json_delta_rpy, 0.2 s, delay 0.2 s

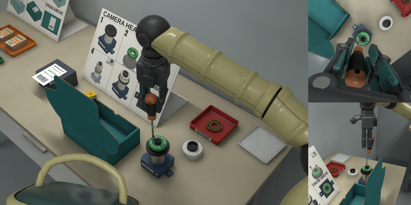R 601 218 1070, 0 0 -100, 28 -96 0, 31. Camera -58 -207 1832, 60 39 -70, 54 -84 1

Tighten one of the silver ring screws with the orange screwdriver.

{"arm": {"position": {"x": -0.7, "y": 0.9, "z": -6.7}, "grip": 0.20}}
